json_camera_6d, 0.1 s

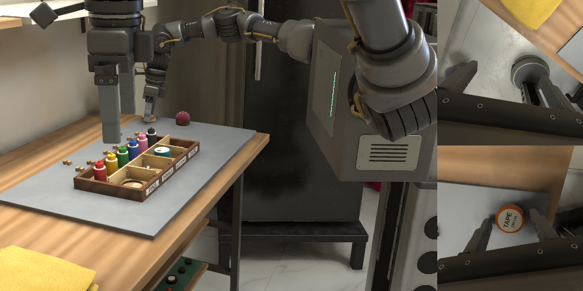R -247 -107 1698, -21 91 36, 5 -36 93, 68. L -129 -36 635, -2 93 36, -1 -36 93, 110. Camera 549, 2 -93 -36
{"right": {"position": [-0.247, -0.107, 1.698], "rotation": [-0.977, -0.212, -0.034, 0.045, -0.357, 0.933], "gripper": 0.068}, "left": {"position": [-0.129, -0.036, 0.635], "rotation": [-1.000, -0.014, -0.019, -0.013, -0.358, 0.934], "gripper": 0.110}}

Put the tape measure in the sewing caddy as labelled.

{"right": {"position": [-0.247, -0.106, 1.698], "rotation": [-0.976, -0.216, -0.027, 0.053, -0.357, 0.932], "gripper": 0.068}, "left": {"position": [-0.129, -0.036, 0.635], "rotation": [-1.000, -0.014, -0.019, -0.013, -0.358, 0.933], "gripper": 0.110}}
